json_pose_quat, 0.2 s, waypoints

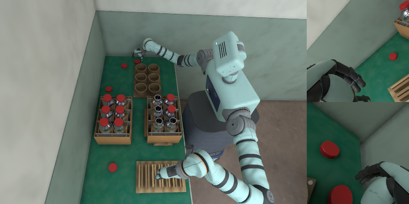R 474 -596 43, 0 -1 -100, 77 -64 0, 68, tips 12 -1 105, 20 79 106, 5 79 105. L 502 375 312, 0 1 -100, -100 0 0, 16, tips 12 -26 105, 20 -54 105, 5 -54 106. Base. Camera 622 491 1086, -16 -52 -84, -98 20 6
{"right": {"position": [0.474, -0.596, 0.043], "rotation": [0.002, 0.905, 0.425, -0.003], "gripper": 0.068, "thumb": [0.012, -0.001, 0.105], "index": [0.020, 0.079, 0.106], "middle": [0.005, 0.079, 0.105]}, "left": {"position": [0.502, 0.375, 0.312], "rotation": [0.004, -0.706, 0.708, 0.001], "gripper": 0.016, "thumb": [0.012, -0.026, 0.105], "index": [0.020, -0.054, 0.105], "middle": [0.005, -0.054, 0.106]}, "base": [0.000, 0.000, 0.000]}

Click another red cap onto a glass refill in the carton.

{"right": {"position": [0.476, -0.594, 0.043], "index": [0.020, 0.080, 0.106], "middle": [0.005, 0.080, 0.105]}, "left": {"rotation": [0.003, -0.706, 0.708, 0.001], "gripper": 0.015, "thumb": [0.012, -0.025, 0.105], "middle": [0.005, -0.054, 0.105]}}
